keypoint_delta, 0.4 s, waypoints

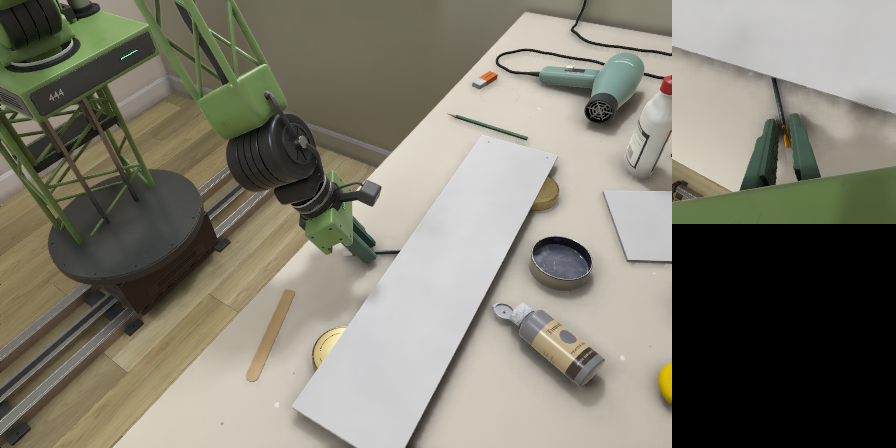R 0 600 510, 50 87 -1, -1 0 -100, 16. Camera 603, -7 72 69, 100 9 0

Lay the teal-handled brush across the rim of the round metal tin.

R501501500500501485500501517
